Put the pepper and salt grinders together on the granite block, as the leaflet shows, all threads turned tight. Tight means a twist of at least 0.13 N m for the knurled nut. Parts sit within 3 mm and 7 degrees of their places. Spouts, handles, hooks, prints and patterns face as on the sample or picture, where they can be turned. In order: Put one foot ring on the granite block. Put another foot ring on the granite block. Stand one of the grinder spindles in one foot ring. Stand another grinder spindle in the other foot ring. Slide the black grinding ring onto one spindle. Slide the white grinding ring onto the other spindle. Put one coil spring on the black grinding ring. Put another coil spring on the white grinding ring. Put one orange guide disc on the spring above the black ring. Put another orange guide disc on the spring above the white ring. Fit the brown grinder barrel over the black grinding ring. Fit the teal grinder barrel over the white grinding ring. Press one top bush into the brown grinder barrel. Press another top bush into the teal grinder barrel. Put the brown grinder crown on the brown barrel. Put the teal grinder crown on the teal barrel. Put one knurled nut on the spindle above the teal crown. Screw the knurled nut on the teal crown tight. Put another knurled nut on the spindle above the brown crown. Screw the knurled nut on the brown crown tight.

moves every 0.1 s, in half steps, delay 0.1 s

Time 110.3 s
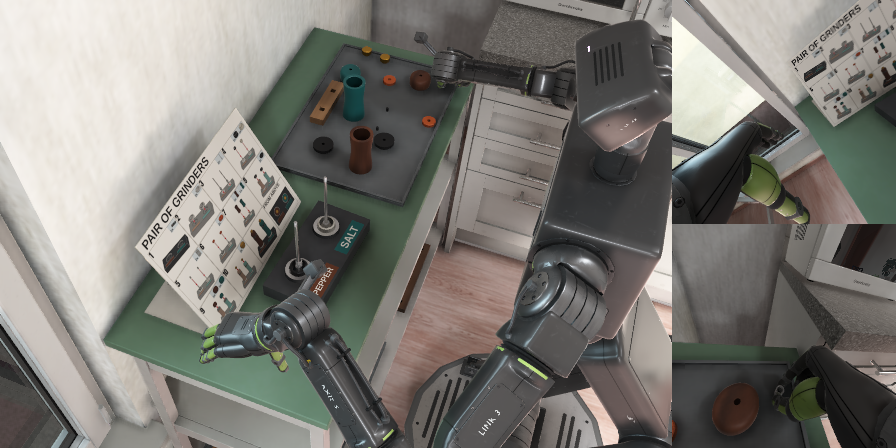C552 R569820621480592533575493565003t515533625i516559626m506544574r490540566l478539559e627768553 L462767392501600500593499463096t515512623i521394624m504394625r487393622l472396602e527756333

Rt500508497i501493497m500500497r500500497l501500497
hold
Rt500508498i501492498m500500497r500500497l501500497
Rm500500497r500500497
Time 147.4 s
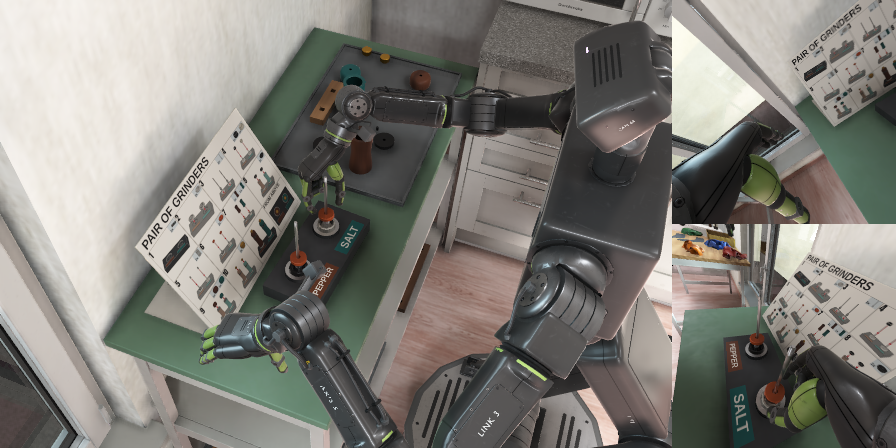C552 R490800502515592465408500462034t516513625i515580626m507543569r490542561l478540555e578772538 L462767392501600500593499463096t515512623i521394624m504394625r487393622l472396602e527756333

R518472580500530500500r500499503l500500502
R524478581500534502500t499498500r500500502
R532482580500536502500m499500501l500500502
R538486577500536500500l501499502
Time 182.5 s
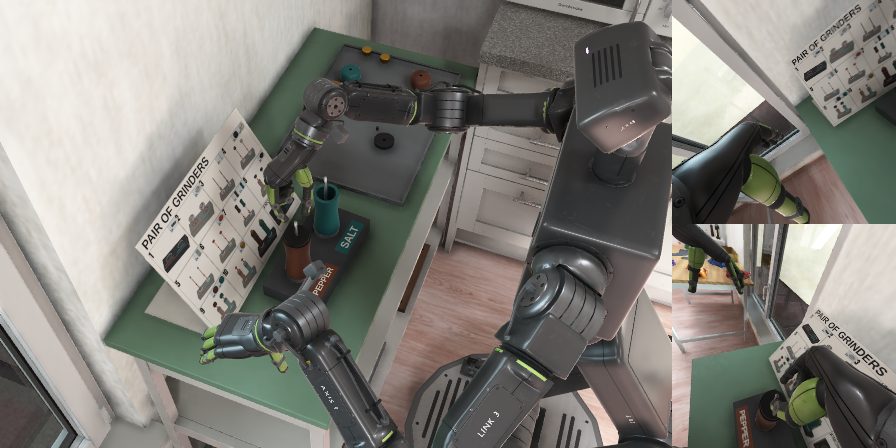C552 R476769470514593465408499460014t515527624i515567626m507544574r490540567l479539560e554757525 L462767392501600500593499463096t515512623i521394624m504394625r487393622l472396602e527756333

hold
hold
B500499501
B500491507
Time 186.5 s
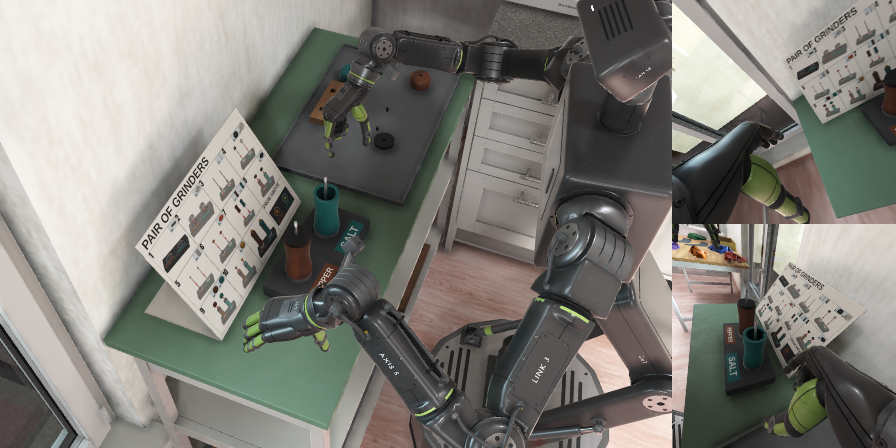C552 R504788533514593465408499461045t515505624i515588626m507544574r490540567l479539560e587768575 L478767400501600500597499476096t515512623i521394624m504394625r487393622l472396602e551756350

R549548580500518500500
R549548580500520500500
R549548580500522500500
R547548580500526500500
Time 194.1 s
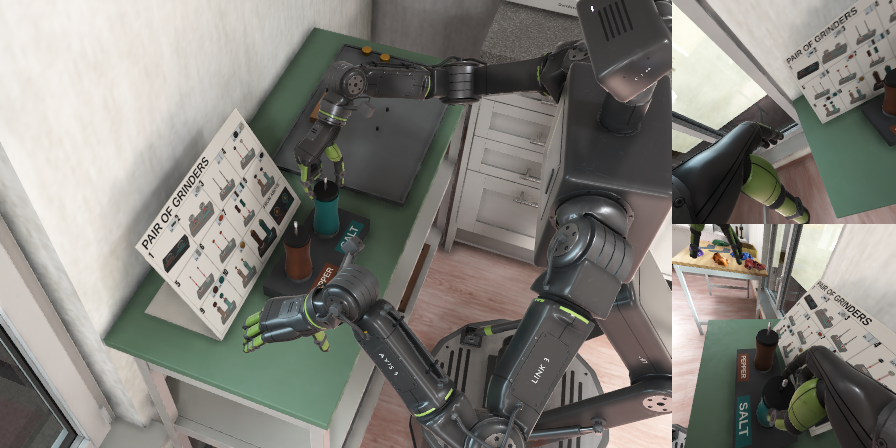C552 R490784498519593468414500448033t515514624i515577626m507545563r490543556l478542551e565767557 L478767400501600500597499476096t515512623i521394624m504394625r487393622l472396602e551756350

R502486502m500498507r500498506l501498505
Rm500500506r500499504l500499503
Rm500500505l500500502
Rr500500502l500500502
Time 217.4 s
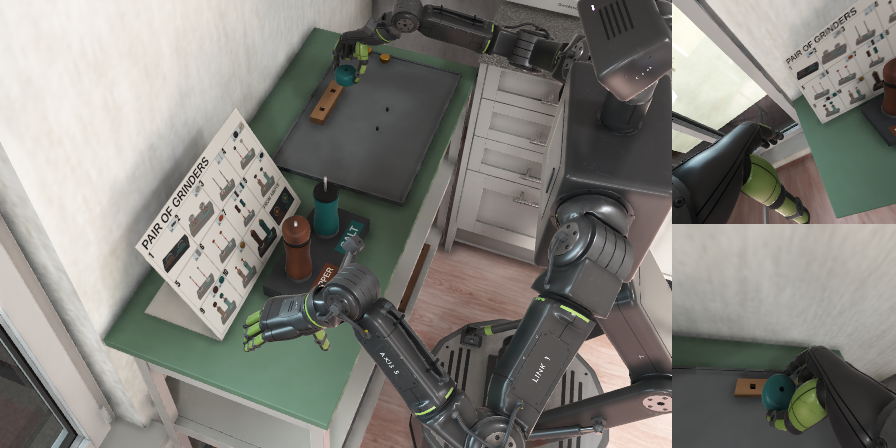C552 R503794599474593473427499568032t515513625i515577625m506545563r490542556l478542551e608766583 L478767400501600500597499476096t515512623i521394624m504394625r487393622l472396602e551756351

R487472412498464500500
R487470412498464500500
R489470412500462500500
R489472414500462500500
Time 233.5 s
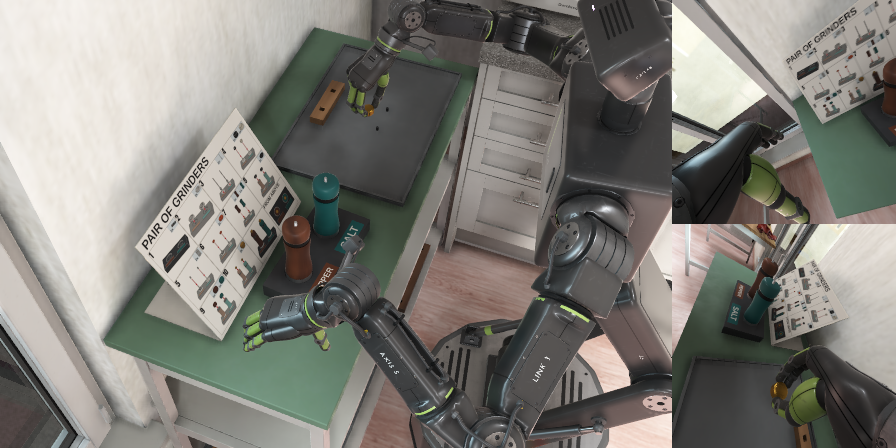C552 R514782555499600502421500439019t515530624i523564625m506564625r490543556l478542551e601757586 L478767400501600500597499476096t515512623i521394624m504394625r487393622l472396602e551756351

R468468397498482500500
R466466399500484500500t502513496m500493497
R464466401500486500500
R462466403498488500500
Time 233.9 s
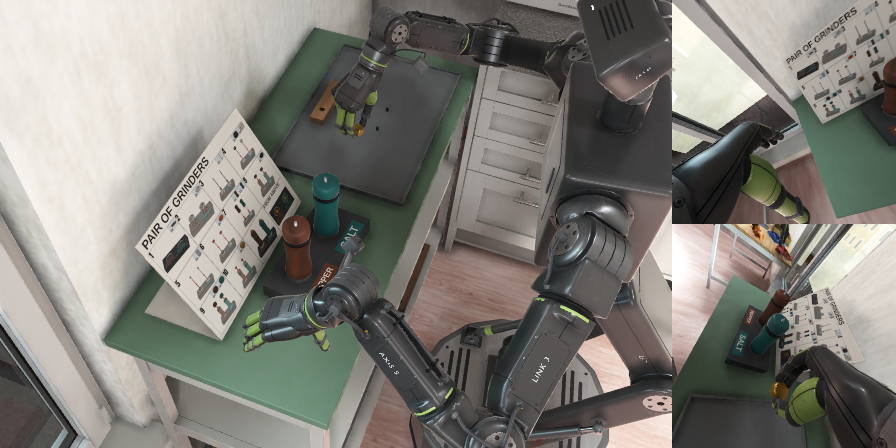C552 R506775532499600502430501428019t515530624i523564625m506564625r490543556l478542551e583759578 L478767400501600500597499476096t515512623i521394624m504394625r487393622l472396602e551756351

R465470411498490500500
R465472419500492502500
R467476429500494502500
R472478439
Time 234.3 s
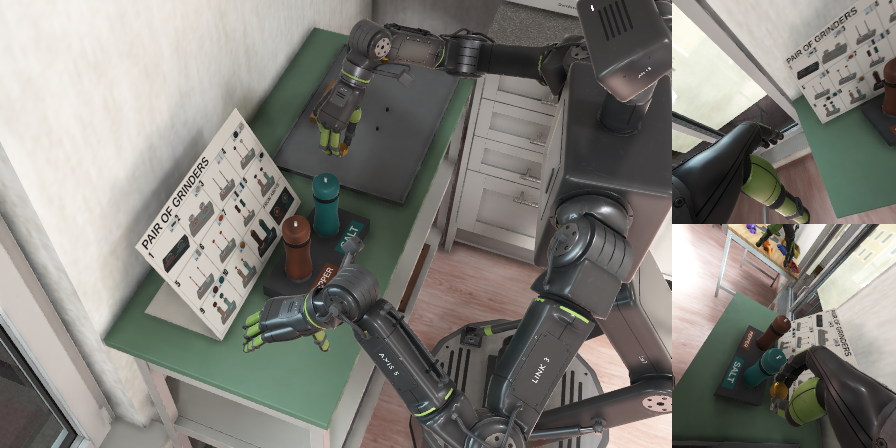C552 R498769512499600502436501423019t515530624i523564625m506564625r490543556l478542551e567757567 L478767400501600500597499476096t515512623i521394624m504394625r487393622l472396602e551756350

R485486465
hold
hold
hold
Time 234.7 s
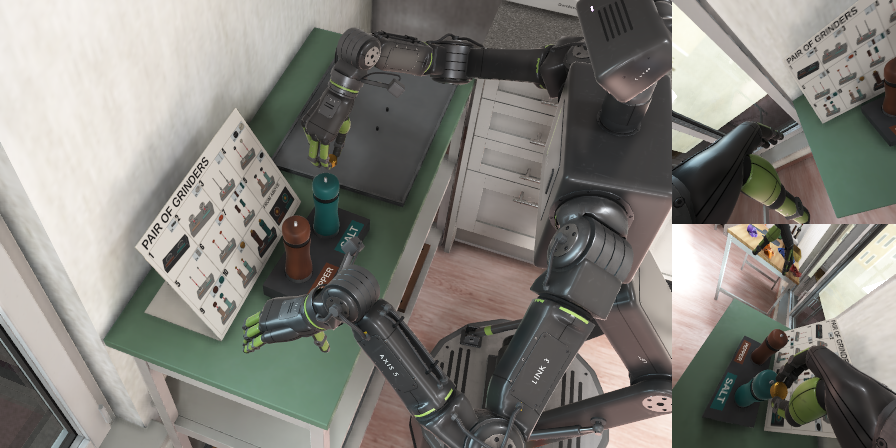C552 R493767503499600501437501422019t515530624i523564625m506564625r490543556l478542551e560755561 L478767400501600500597499476096t515512623i521394624m504394625r487393622l472396602e551756350

R502498502
hold
R498498492
R489496476500498500500
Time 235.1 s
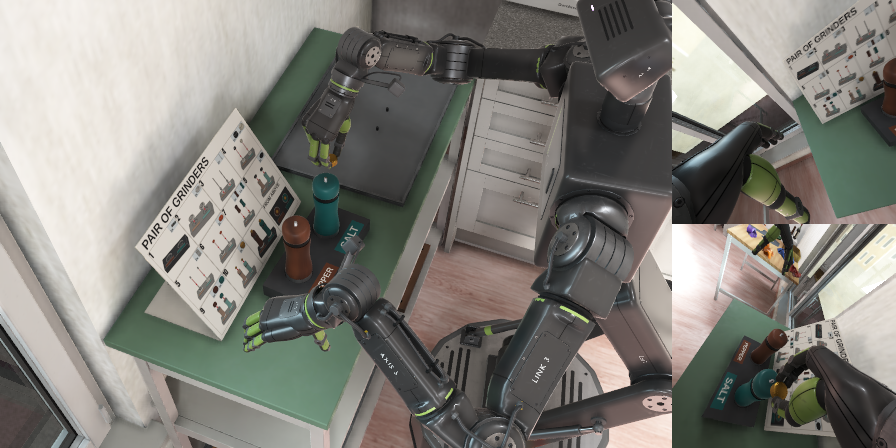C552 R494767503499600501437500422019t515530624i523564625m506564625r490543556l478542551e560756561 L478767400501600500597499476096t515512623i521394624m504394625r487393622l472396602e551756350

R485498471
R489504480
R498508492
R502506498
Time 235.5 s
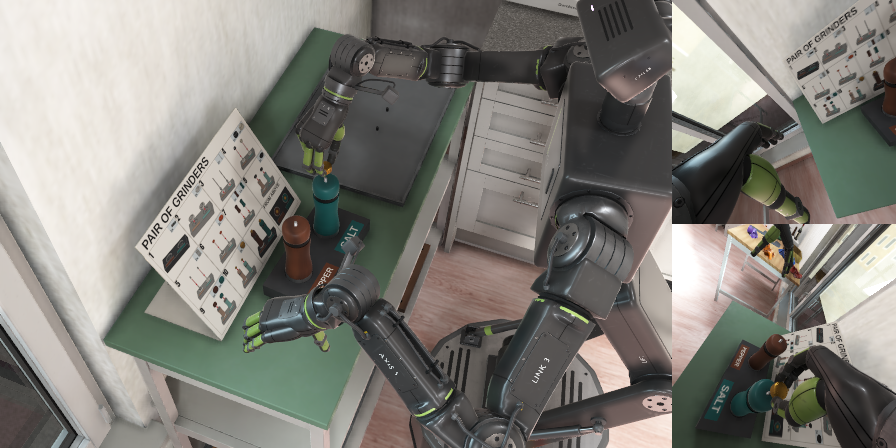C552 R491767498499600501438500422019t515530624i523564625m506564625r490543556l478542551e557755557 L478767400501600500597499476096t515512623i521394624m504394625r487393622l472396602e551756350

R502502500
hold
hold
hold
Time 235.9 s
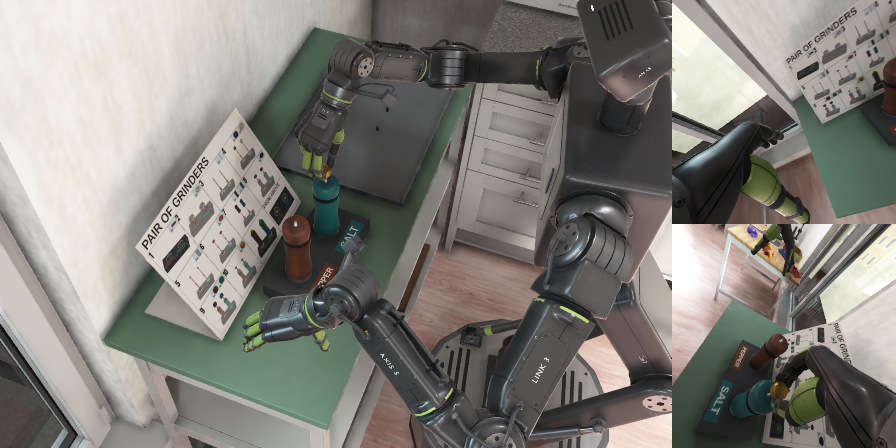C552 R490768498499600501438500422019t515530624i523564625m506564625r490543556l478542551e557756557 L478767400501600500597499476096t515512623i521394624m504394625r487393622l472396602e551756350

hold
hold
R504498504
R504498506
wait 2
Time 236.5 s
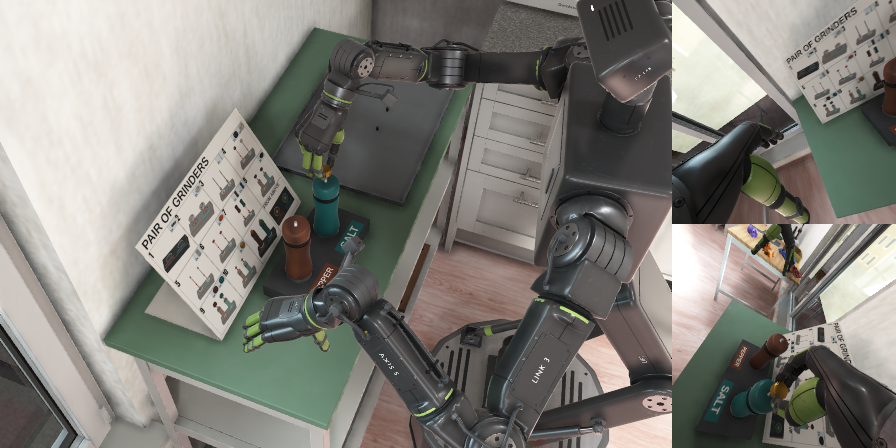C552 R490769498499600501438500422019t515530624i523564625m506564625r490543556l478542551e558756557 L478767400501600500597499476096t515512623i521394624m504394625r487393622l472396602e551756350

hold
Re498486510
Re499464526
Rt500512497e501450534
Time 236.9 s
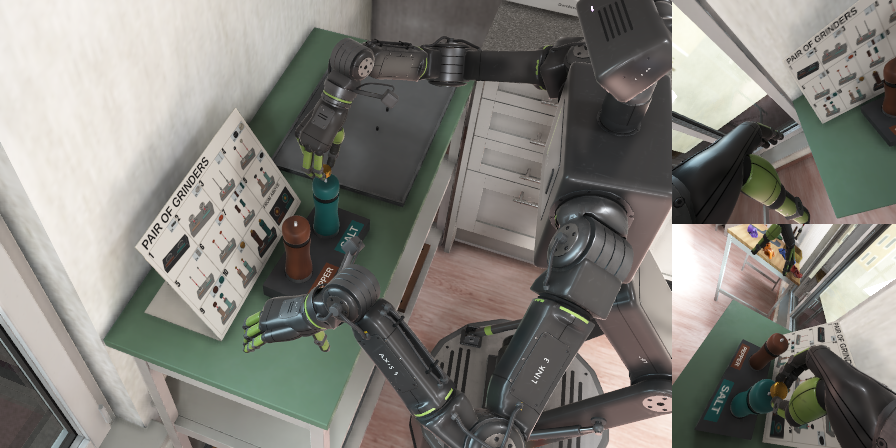C552 R490769498499600501438500422019t515530624i523564625m506564625r490543556l478542551e558755558 L478767400501600500597499476096t515512623i521394624m504394625r487393622l472396602e551756350

Re501444532
R502498502e503444530
Re501442524
Re501440520
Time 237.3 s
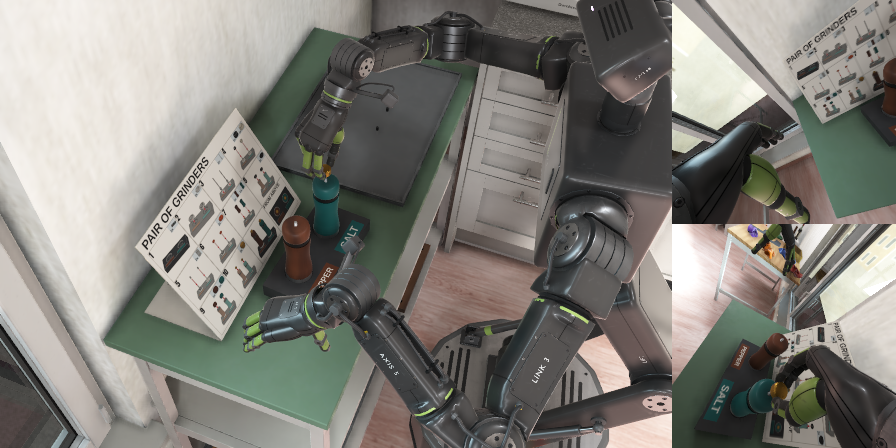C552 R490769498499600501438500421019t515530624i523564625m506564625r490543556l478542551e558743565 L478767400501600500597499476096t515512623i521394624m504394625r487393622l472396602e551756350

R504498502e501440516
Re503438514
Re500438508
R502496504500502500500e500442502 Le496504504
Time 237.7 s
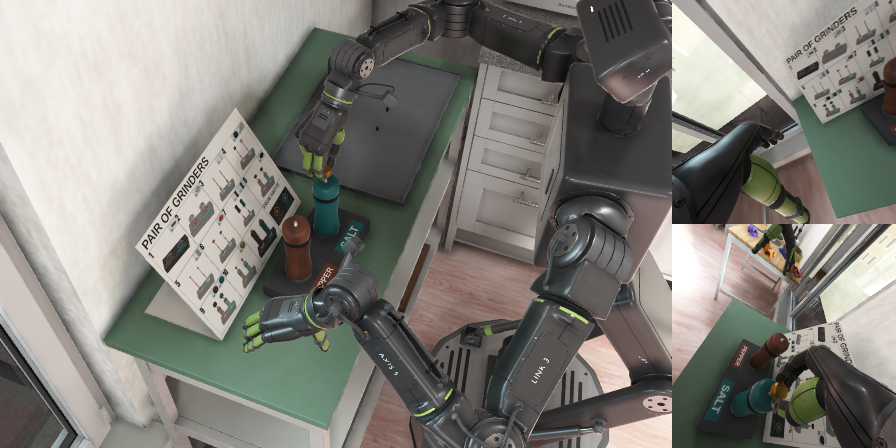C552 R490769498498600501438500421019t515530624i523564625m506564625r490543556l478542551e559730569 L478767400501600500597499476096t515512623i521394624m504394625r487393622l472396602e551756350

Re500444498
R502496502e500452496 Le502494500
Re498478496
hold
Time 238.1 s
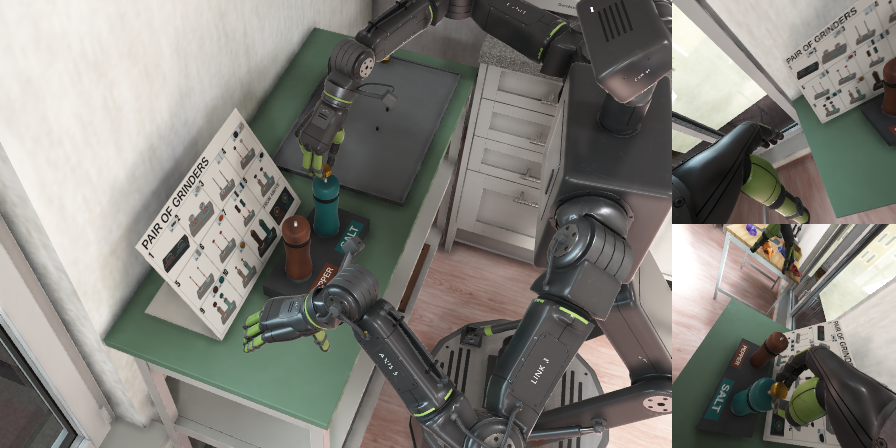C552 R490768498499600502438500422019t515530624i523564625m506564625r490543556l478542551e559717570 L478767400501600500597499476096t515512623i521394624m504394625r487393622l472396602e550757351

hold
hold
R502498500
R502498500500498500500
R502498500
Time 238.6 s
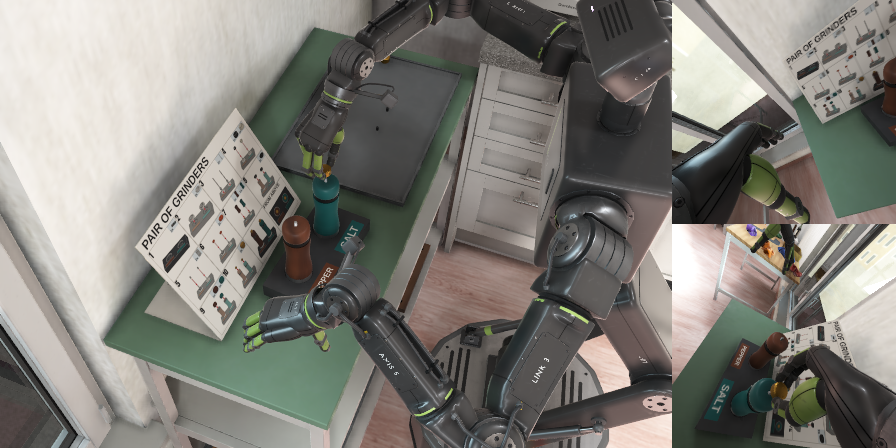C552 R490769498499600502438500422019t515530624i523564625m506564625r490543556l478542551e559717570 L478767400501600500597499476096t515512623i521394624m504394625r487393622l472396602e551756350

Rt502513496
hold
hold
R506504500500500502500
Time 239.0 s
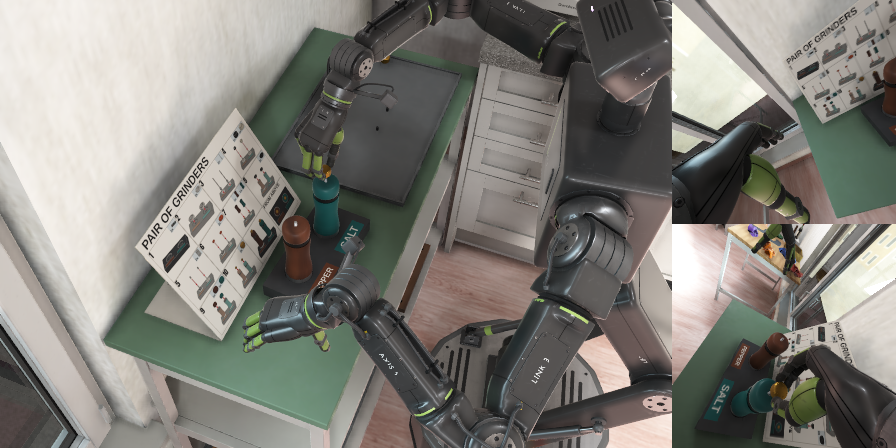C552 R490769498499600502438501421019t515530624i523564625m506564625r490543556l478542551e559717569 L478767400501600500597499476096t515512623i521394624m504394625r487393622l472396602e551756350

R508510498500500504500
R506512500
R504510502
hold
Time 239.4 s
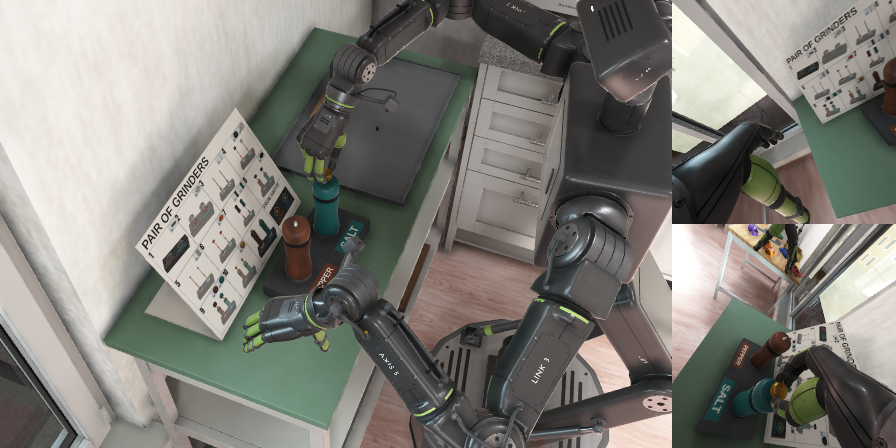C552 R491771497497600502438500421019t515530624i523564625m506564625r490543556l478542551e559718570 L478767400501600500597499476096t515512623i521394624m504394625r487393622l472396602e551756350

hold
R502502502500524500500
R502502502500548500500
R502502502498564502500
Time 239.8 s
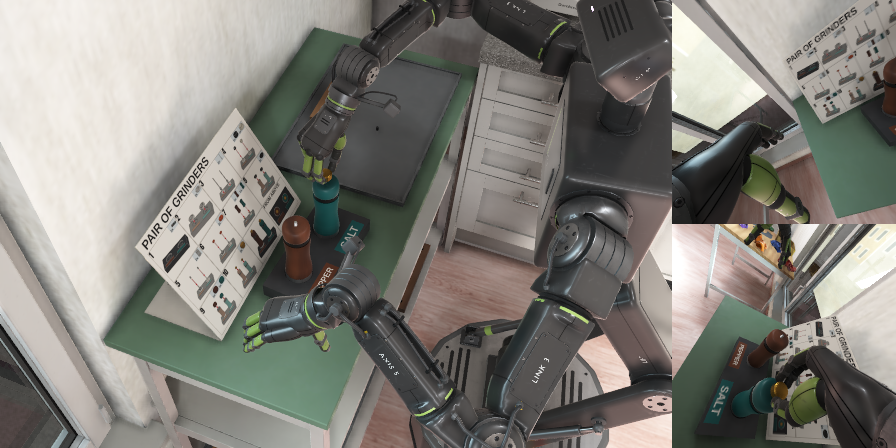C552 R491771497497600502429499429019t515530624i523564624m506564625r490543556l478542551e560717570 L478767400501600500597499476096t515512623i521394624m504394625r487393622l472396602e551756350

R502500502498572502500
R502500502500580500500
R502502500500588500500
R502500500500594502500
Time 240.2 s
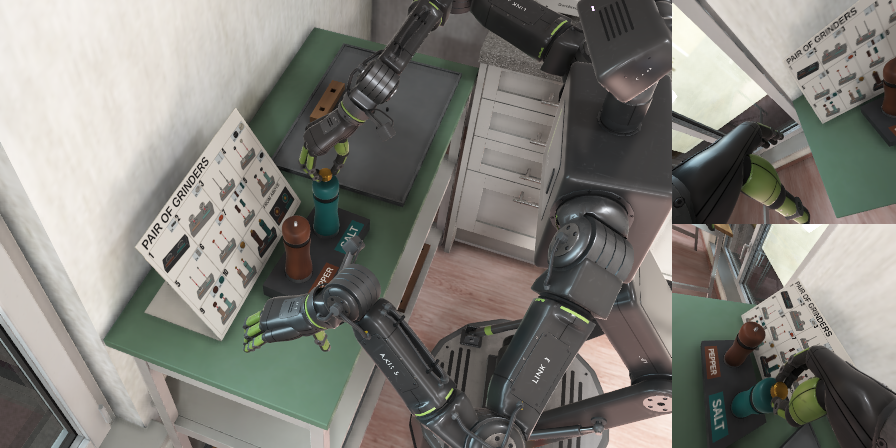C552 R491771497498600502403498477019t515530624i523564624m506564625r490543556l478542551e558713568 L478767400501600500597499476096t515512623i521394624m504394625r487393622l472396602e551756351

R502500500500596502500
R502500500498594502500
R502500500500594502500e457502424
R502500502500592500500
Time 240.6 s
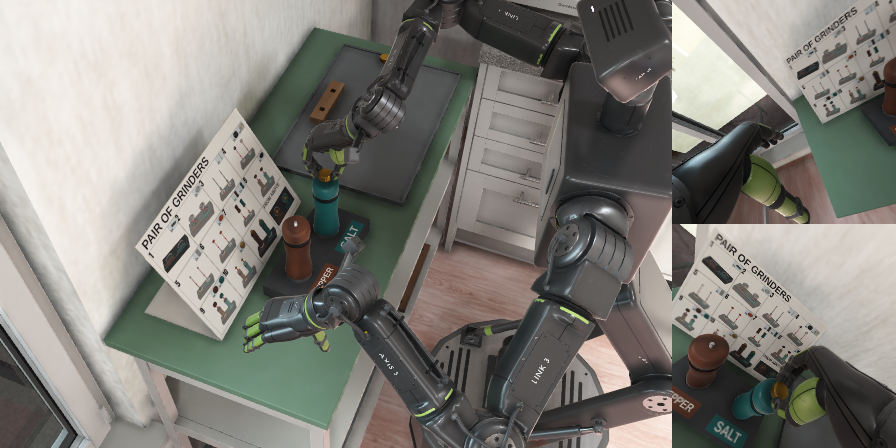C552 R491771497498600501411498546019t515530624i523564624m506564625r490543556l478542551e550712556 L478767400501600500597499476096t515512623i521394624m504394625r487393622l472396602e551756351

R504500500500590500500
R504500500500576500500e476510435
R504500502500556500500e484492447
R504498502500534500500e493484466
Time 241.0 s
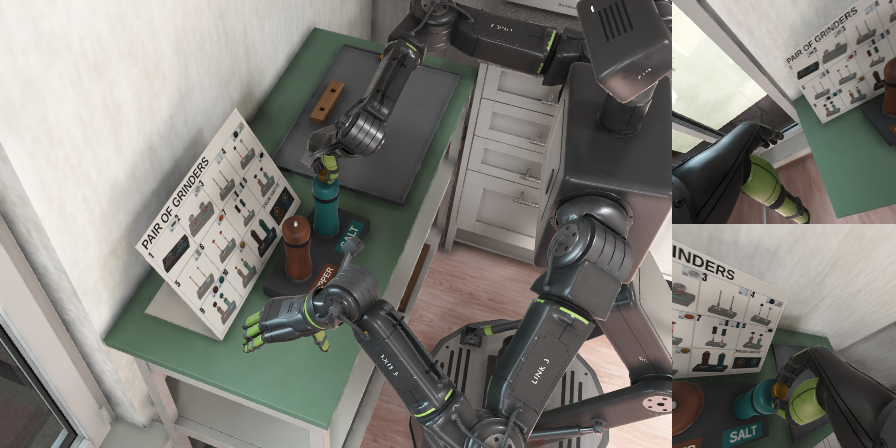C552 R491772497498600501454498589019t515530624i523564624m506564625r490543556l478542551e543714541 L478767400501600500597499476096t515512623i521394624m504394625r487393622l472396602e551756351

R504498502500514500500
hold
hold
hold
R502500502500498500500t501506499i500498500m500496499
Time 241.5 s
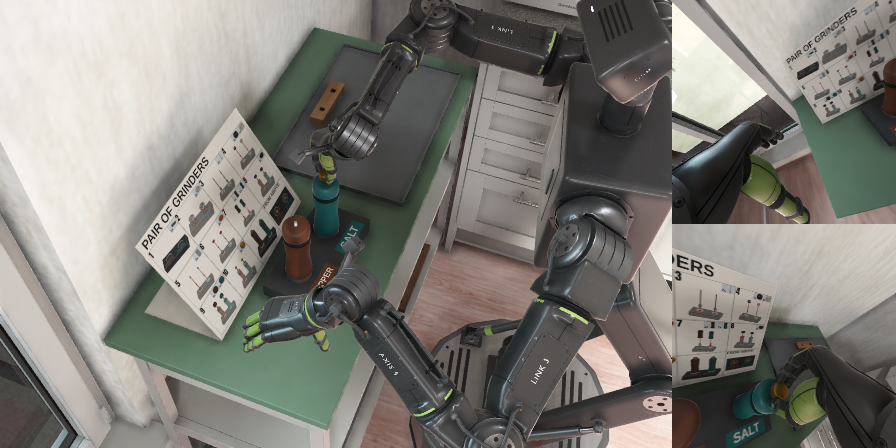C552 R491772497498600501463498593019t515530624i523564625m506564625r490543556l478542551e542712537 L478767400501600500597499476096t515512623i521394624m504394625r487393622l472396602e550756351

R502500502500490500500t499500500i500499500m500499500
R502498502500470500500t500498500i500502500m500502500
R502496502500448500500t500496500i500504500m500504500
R502496504500426498500i500504500m500504500e522482555
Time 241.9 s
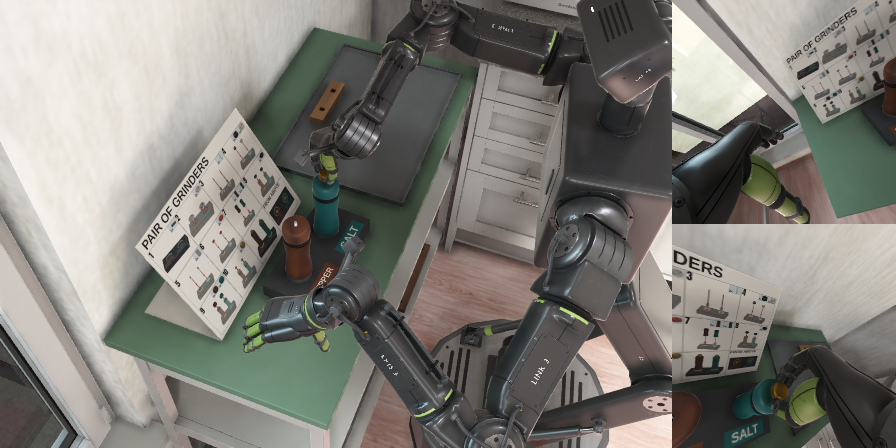C552 R491772497498600501454498589022t515528624i524565625m506565625r490543556l478542551e543711539 L478767400501600500597499476096t515512623i521394624m504394625r487393622l472396602e551756351

R504496504500408498500i500502500m500503500
R504496502500402500500t500498500i500501500m500502500r500498504l501498502
R504496502500402500500t500498500i500501500m500502500r500499503l500499503e543502578
R502496502500400500500t500498500i500502500r500498506l501498505
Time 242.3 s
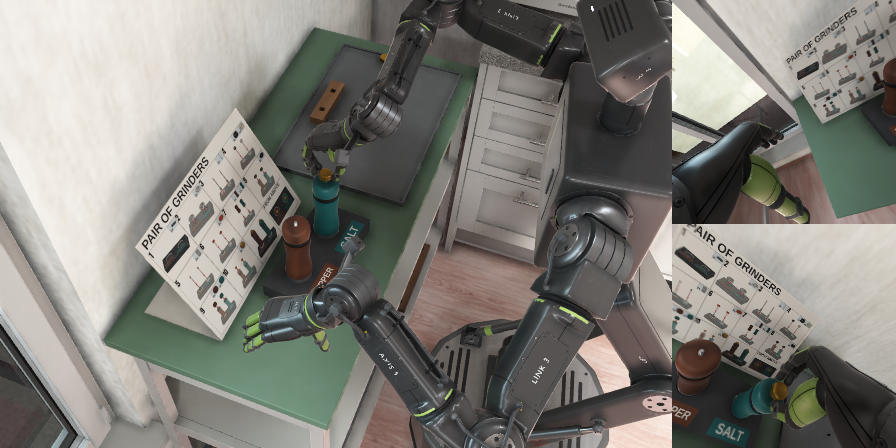C552 R491771497498600502410498543029t515525624i524569625m506569625r490542557l478542551e549709554 L478767400501600500597499476096t515512623i521394624m504394625r487393622l472396602e551756351

R502498502500402500500r500500504l500499503e542504560
R502498502500412500500r500500504l501498503
R500496504500422500500r500500502l501499503e523498527
R500498502500426500500r500500502
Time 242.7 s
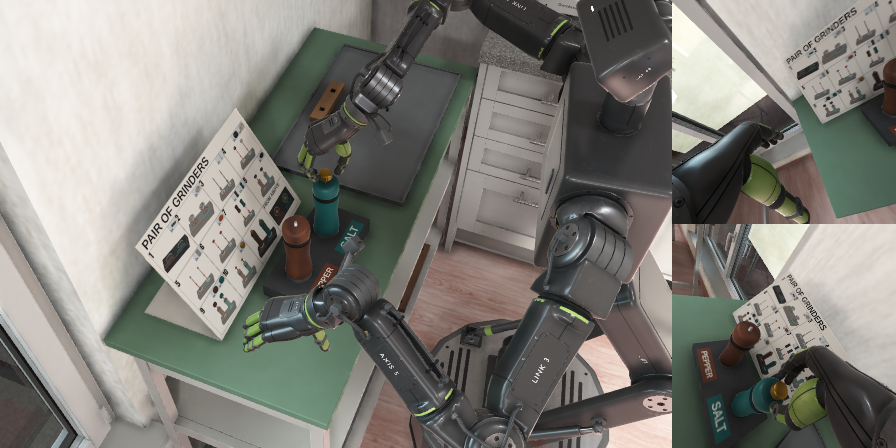C552 R491771497498600502404498472032t515523624i524571625m506571625r490541563l478539556e558710567 L478767400501600500597499476096t515512623i521394624m504394625r487393622l472396602e551756351

R500498502500428500500r500500502
R502500502500430500500l500500501
R500498502500428500500r500499501e490560498
R502498502500422500500r500499501
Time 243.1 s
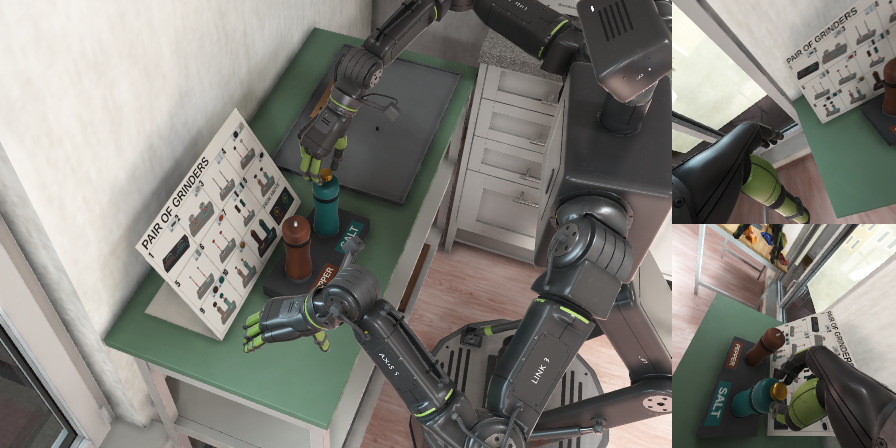C552 R491771497497600502432499427032t515523624i524571625m506571625r490541565l479539559e560714570 L478767400501600500597499476096t515512623i521394624m504394625r487393622l472396602e551756350

R504500502500416498500
R502498502502408500500
R502498500502402500500
R502498500500404500500
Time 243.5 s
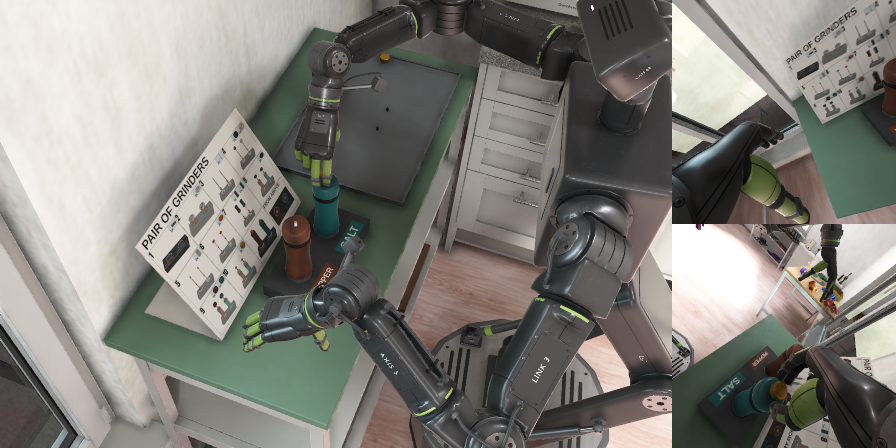C552 R490771498497600501488501401032t515523624i524571625m506571625r490540566l479539559e554725563 L478767400501600500597499476096t515512623i521394624m504394625r487393622l472396602e551756350

R502500500500410500500e453498410
R504502502502430500500
R504500502502452500500
R504500502502476500500
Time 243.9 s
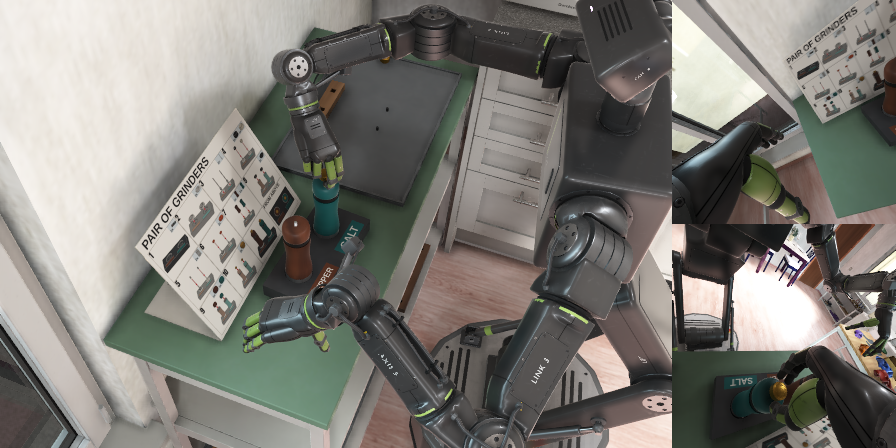C552 R491772497498600500550501414032t515523624i524571625m506571625r490540566l479539559e544726546 L478767400501600500597499476096t515512623i521394624m504394625r487393622l472396602e551756350

hold
R502498504
R502498504500500500500
hold
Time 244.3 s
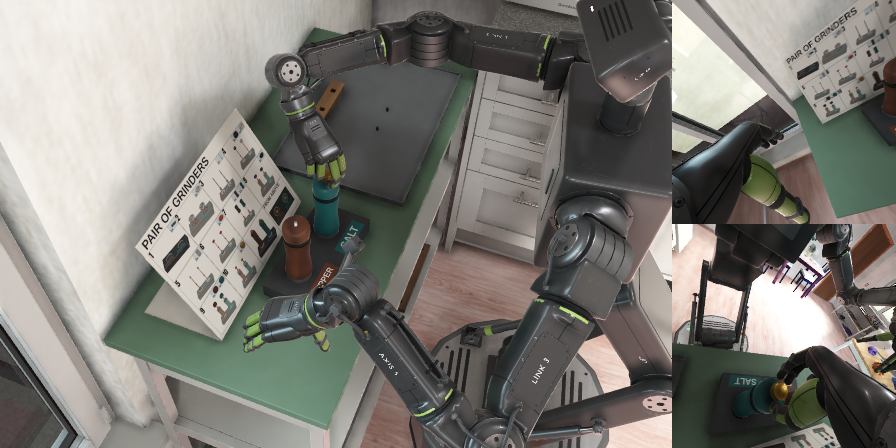C552 R491772497498600500559501419032t515523624i524571625m506571625r490540566l479539559e543726542 L478767400501600500597499476096t515512623i521394624m504394625r487393622l472396602e551756350

hold
R502498500500502500500t500504500i500497500m500495500
R502498502500504500500
R504498502500506500500t500504500i500497500m500495500
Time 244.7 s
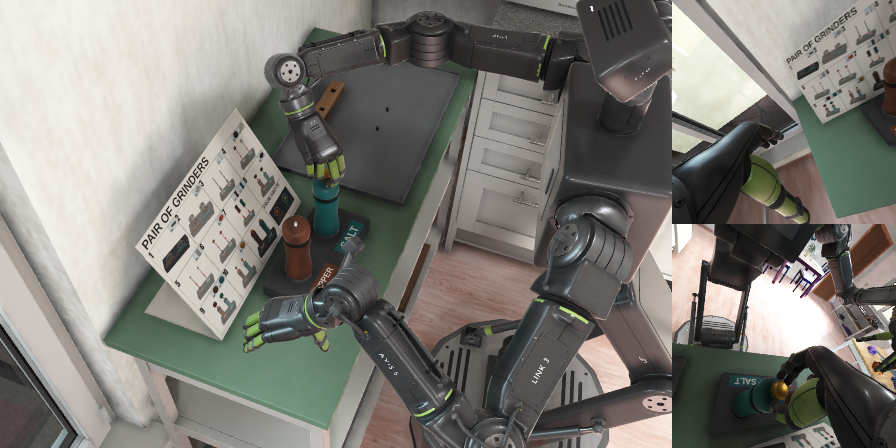C552 R490772497498600500559501419028t515525624i524569625m506568625r490540566l479539559e543726542 L478767400501600500597499476096t515512623i521394624m504394625r487393622l472396602e551756350

R504498502500510500500t500504500i500497500m500496500
R502498502500530500500i500497500
R502498504500554500500t500499500i500497500m501500500e524500557
R504498504500576502500t501503499i500501500m500498499
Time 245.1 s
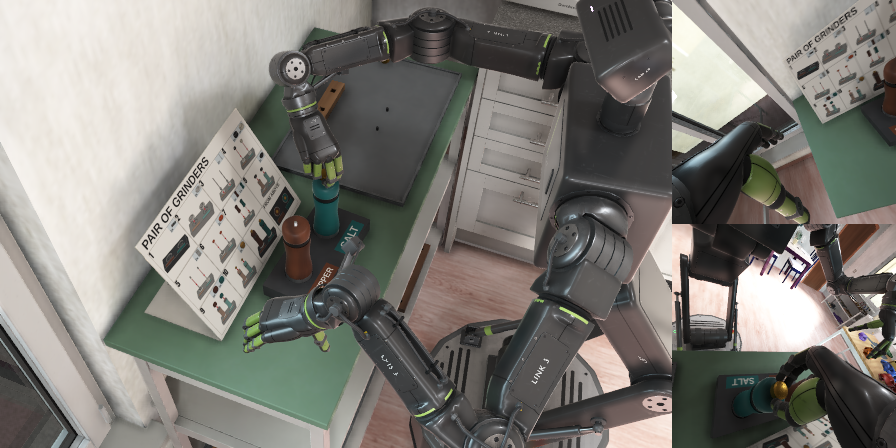C552 R490772497498600501544501410022t515528624i524566625m506564625r490540566l479539559e544726546 L478767400501600500597499476096t515512623i521394624m504394625r487393622l472396602e551756350

R504498504500592502500t501509498i500499500m500496499r500500498l500501499
R504498502498598502500t502514497i499496499m499493498r500500497l501500497e547484576
R504496500498598502500t501512497i499494499r500500497l501500497
R504498500498588502500t501512497i499493498m500492497r500500497l501501497e534454541
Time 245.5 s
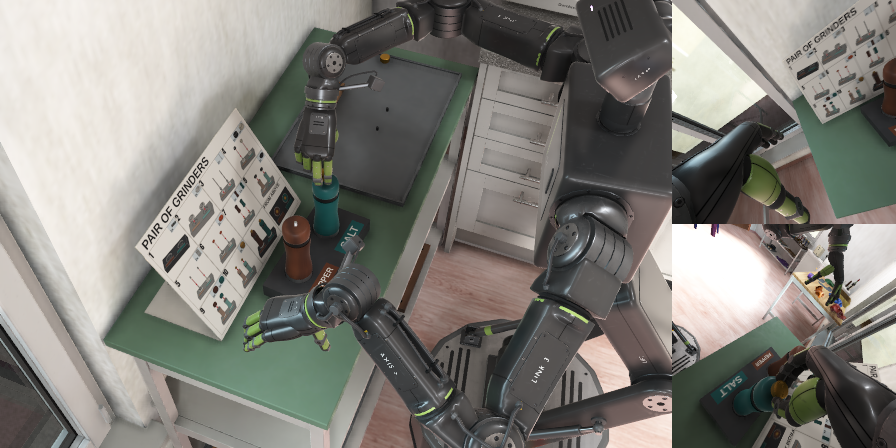C552 R490772498498600502477501403019t515531624i524566625m506564625r490540564l479539557e554724563 L478767400501600500597499476096t515512623i521394624m504394625r487393622l472396602e551756350

R504498500498576502500i499493498m500491497r500500497l501500498
R502496502500572500500r500500497l500500498
R502496502500570500500m499492497r500500497l500500498e506448496
R502498500498568502500e499446486
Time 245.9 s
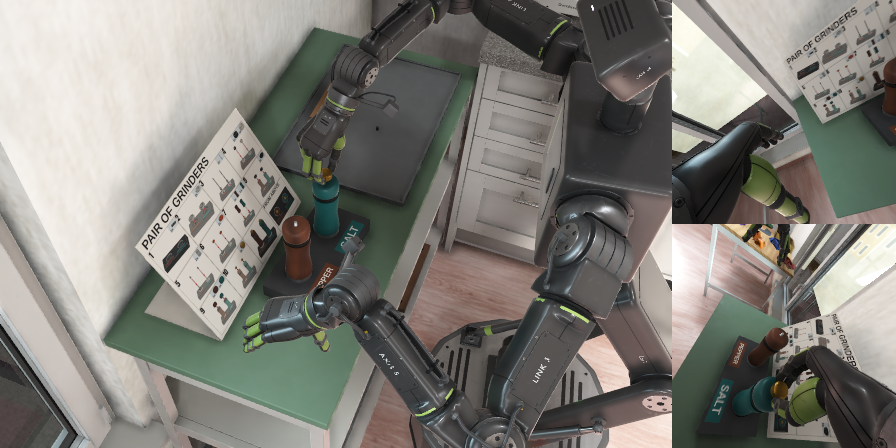C552 R490772498498600502427500431019t515530624i524564625m506563625r490540560l479539554e559714569 L478767400501600500597499476096t515512623i521394624m504394625r487393622l472396602e551756350

R504496500498570502500t501510498i499496499m500494498r500501497l500501498
R504496500500576500500t501507498i500497499m500495498
R500498500500584500500t501508498
R500496500500590502500t501509498r499501499l500501499e464486445
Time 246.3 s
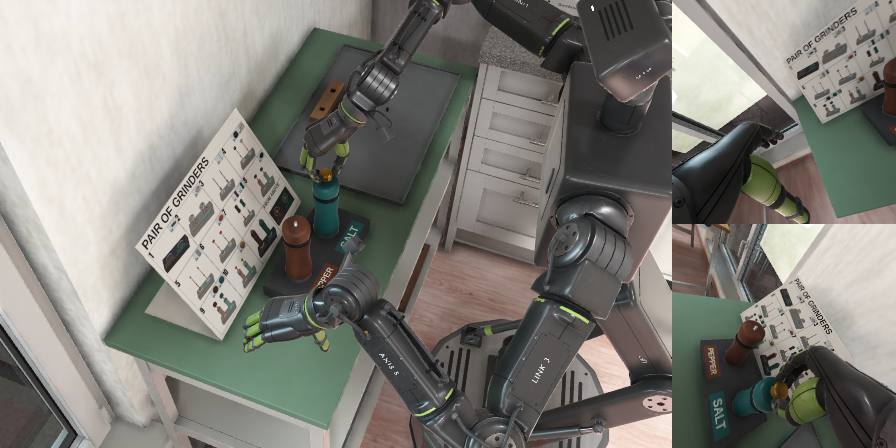C552 R491772497499600502402499479020t514529624i524565625m506563625r491541557l479540552e558705565 L478767400501600500597499476096t515512623i521394624m504394625r487393622l472396602e551756350

R502496500500596502500t501510497i499496499
R502496500500602502500t501511497m500494498r499501499l500501499e457492422
R502496500500604500500r500502499
R502496500500602500500t501511497i499495499m500493497
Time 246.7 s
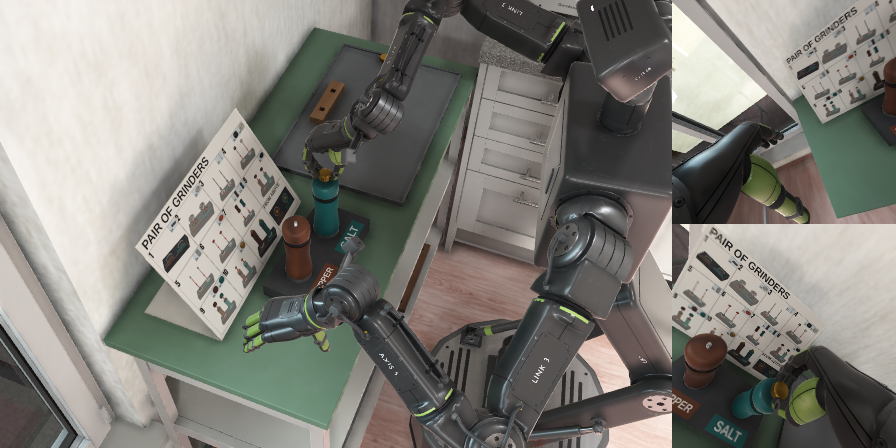C552 R491772497499600501413498550019t514530624i524565625m506564626r490542556l478541551e550703552 L478767400501600500597499476096t515512623i521394624m504394625r487393622l472396602e551756350

R504496500500596500500e467514419
R504496500500580500500
R504498500500558500500
R504498502500534500500
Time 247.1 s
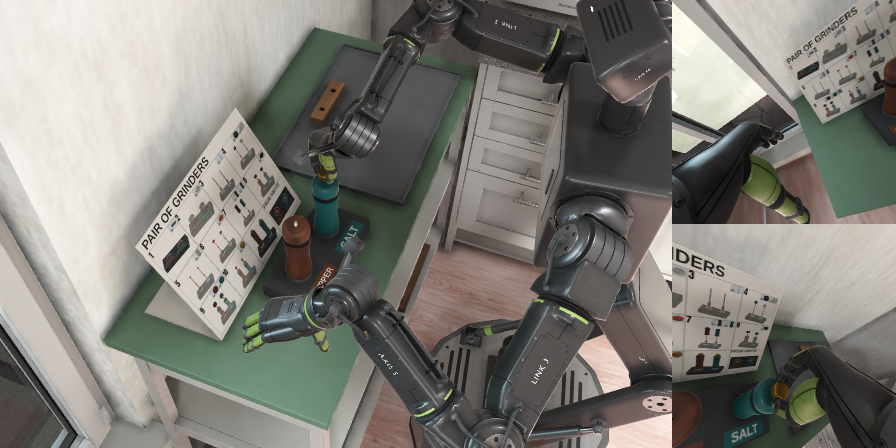C552 R491772497499600501461499592019t514530624i524564625m506563625r490543556l478542551e543706536 L478767400501600500597499476096t515512623i521394624m504394625r487393622l472396602e551756351

hold
Rt501510498i499496499m500494498
R504498500500500500500
hold
Rt501509498
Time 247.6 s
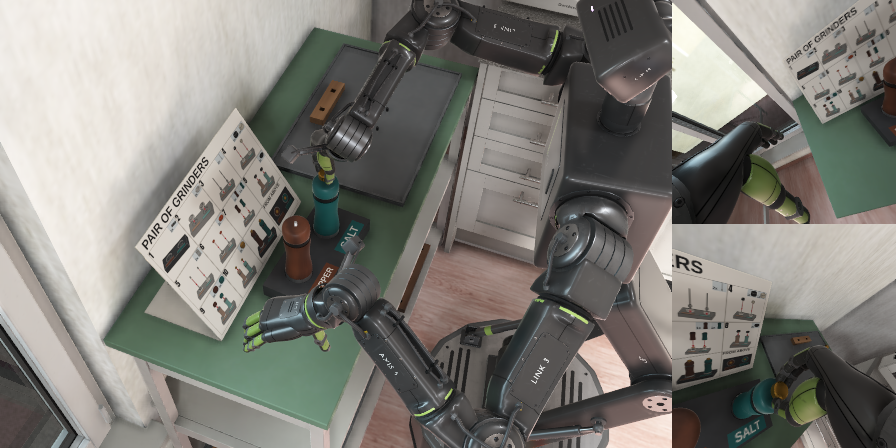C552 R491772497500600501471499596019t514530624i523565625m506564626r490543556l478542551e542707533 L478767400501600500597499476096t515512623i521394624m504394625r487393622l472396602e551756351

R502496502t501506498i500497499m500496498
R502496502500498500500t500503499i500499499m500498499
R502496502500496500500t500501500i500501500m500501500
R502496502500480500500t500498500i500502500m500502500
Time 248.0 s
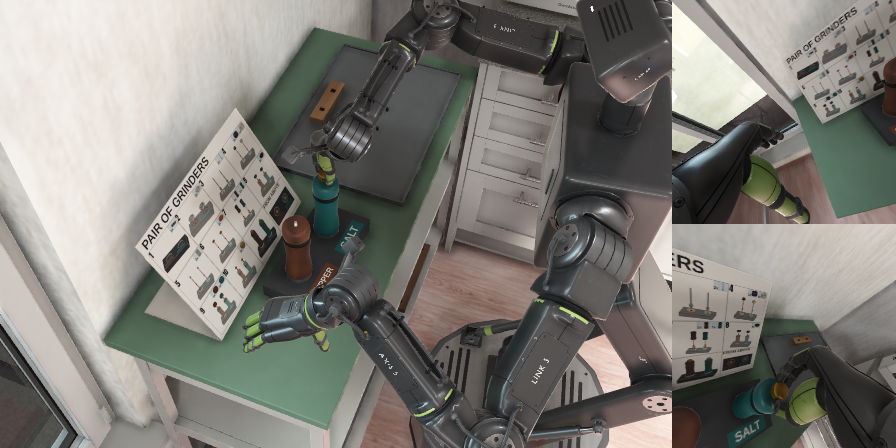C552 R491772497500600501470499595021t514529624i524565625m507564626r490543556l478542551e542707533 L478767400501600500597499476096t515512623i521394624m504394625r487393622l472396602e551756351

R502494502500456500500t500496500i500504500m500504500
R504494504500432500500t500494500i500506500m500507500r500498502l500499502e518478545
R504494504500412500500t501495500i500503501m500505500r500499504l500499503
R504496504500402498500t501498500r500497504l501498506
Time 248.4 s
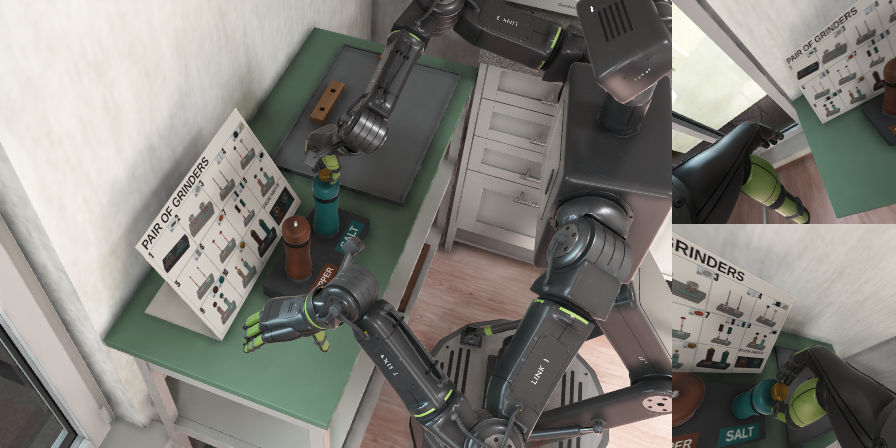C552 R491771497500600502435498576031t514524624i524570625m507570626r490542557l478541552e544705540 L478767400501600500597499476096t515512623i521394624m504394625r487393622l472396602e551756351

R502498502498398498500r500499505l500500504e539496581
R502498502498398500500r500500504l500500502
R502498502500398500500r500500504l500500502
R502498502500406500500r500500502e538512561
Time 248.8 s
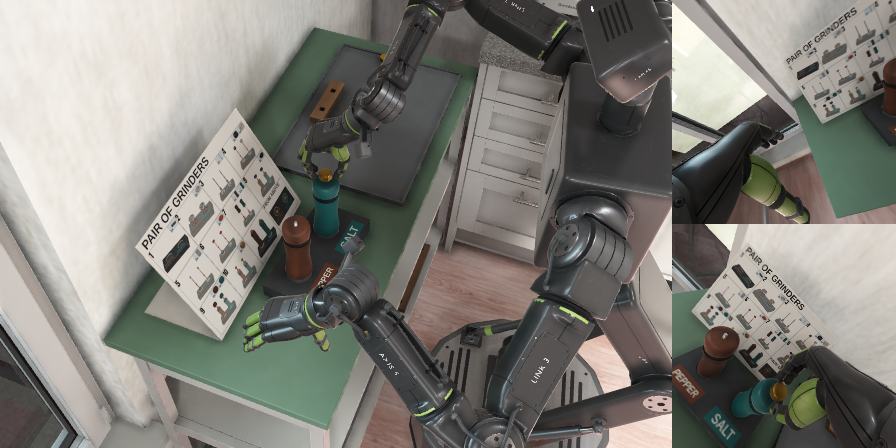C552 R491771497499600502400499509033t515523624i524570626m507571626r490541563l478540556e553703557 L478767400501600500597499476096t515512623i521394624m504394625r487393622l472396602e551756351

R502500504498418498500r500500502e527500537
R502498504498426498500r500500502l501500501
R500498502498430500500
R500500502498432500500l500500501
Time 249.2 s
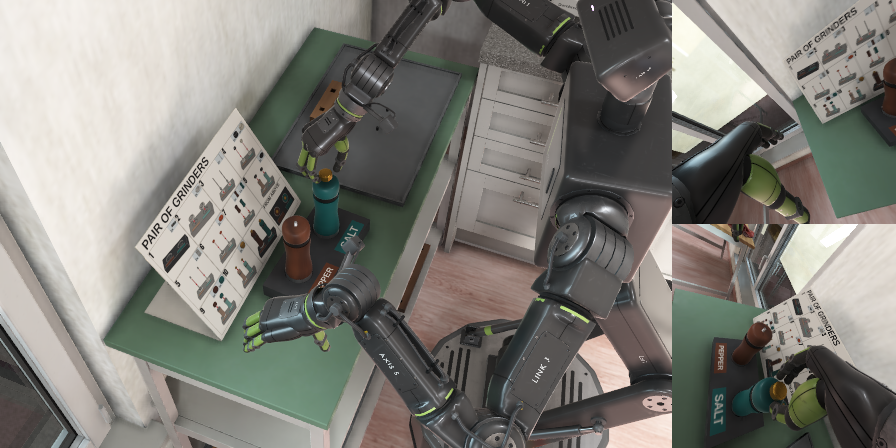C552 R491771497499600502414500450033t515523624i524570626m507571626r490541566l479540558e559705567 L478767400501600500597499476096t515512623i521394624m504394625r487393622l472396602e551756350

R502498502500432500500l500499501e496556510
R502498502500428500500
R502500502500424500500
R502498502500418500500
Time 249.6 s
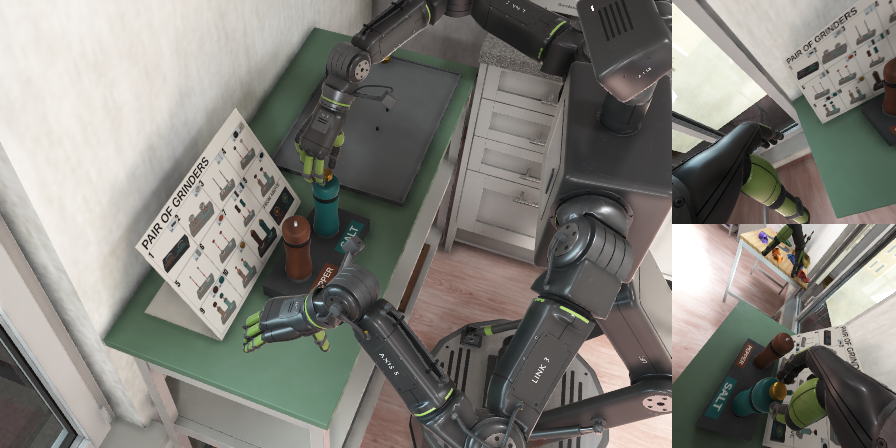C552 R490771498498600501451500413033t515523624i524570626m507571626r490540566l479539559e559715569 L478767400501600500597499476096t515512623i521394624m504394625r487393622l472396602e551756350

R502498500500410500500
R502500500500402500500
R502500500500402500500e447512412
R504500500500410500500
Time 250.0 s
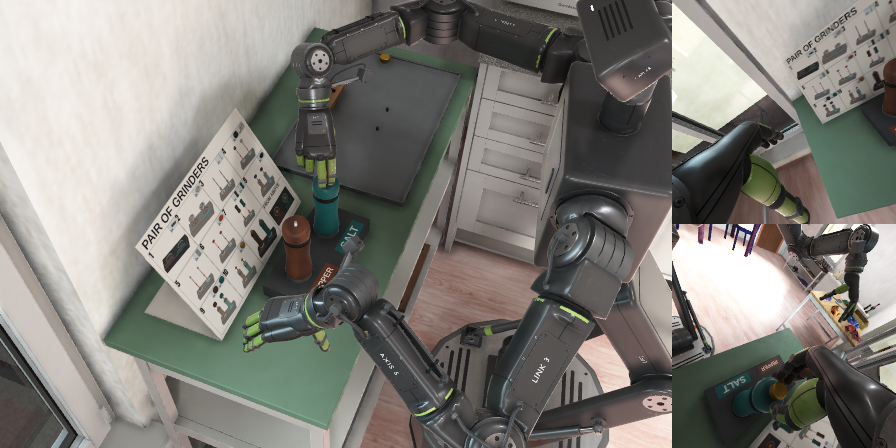C552 R490772498498600500517501401033t515523624i524570626m507571626r490540566l479539559e550725559 L478767400501600500597499476096t515512623i521394624m504394625r487393622l472396602e551756350

R504500502500430500500
R504500502502452500500
R504500504502476500500
hold
